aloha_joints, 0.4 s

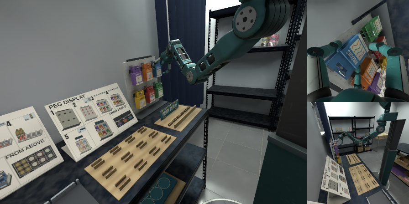R joints 0 48 85 -7 -66 -139, 752 32 293, 54 31 -78, -78 54 -32, 83, tips 0 -54 153, 35 20 151, -47 27 153. Torso joints 693. Base. Camera -236 462 462, 88 -31 -37, -37 -92 -11
[0.003, 0.833, 1.483, -0.115, -1.154, -2.431, 0.56, 0.000, -0.054, 0.153, 0.035, 0.020, 0.151, -0.047, 0.027, 0.153, 0.693, 0.000, 0.000, 0.000]

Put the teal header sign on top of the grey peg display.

[0.018, 0.809, 1.562, -0.097, -1.208, -2.448, 0.60, 0.000, -0.053, 0.153, 0.045, 0.026, 0.152, -0.045, 0.026, 0.153, 0.693, 0.000, 0.000, 0.000]
